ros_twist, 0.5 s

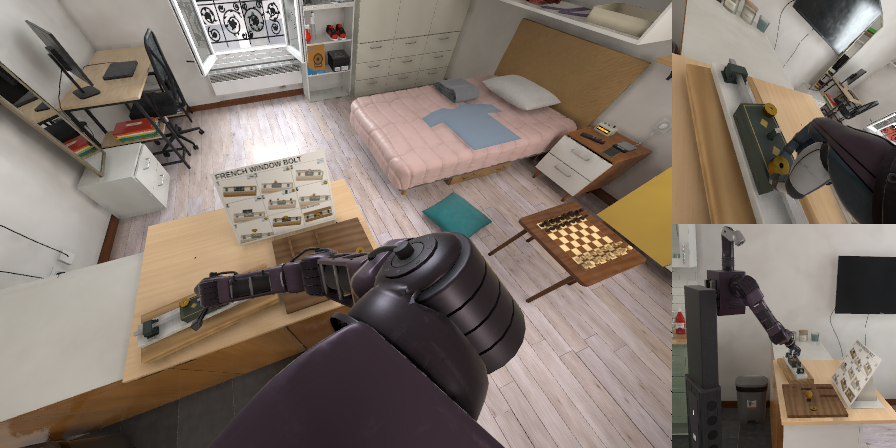R 515 40 113, -1 1 -100, 98 21 0, 10, tips 10 24 104, 13 55 105, 6 38 53, -9 36 47, -18 35 42. Base. Head -48 55. Camera 99 -56 809, 38 -43 -82, -74 -67 0

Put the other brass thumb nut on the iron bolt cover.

twist: {linear: {x: 0.000, y: 0.001, z: -0.001}, angular: {x: 0.00, y: 0.01, z: -1.32}}
gripper: {position: 0.000}
thumb: {thumb_x: -0.002, thumb_y: -0.017, thumb_z: 0.007}
index: {index_x: -0.002, index_y: 0.018, index_z: 0.008}
middle: {middle_x: 0.000, middle_y: 0.000, middle_z: 0.000}
ring: {ring_x: 0.000, ring_y: 0.000, ring_z: 0.000}
little: {little_x: 0.000, little_y: 0.000, little_z: 0.000}
cmd_vel: {linear: {x: 0.000, y: 0.000}, angular: {z: 0.000}}
head: {pan: 0.00, tilt: 0.00}
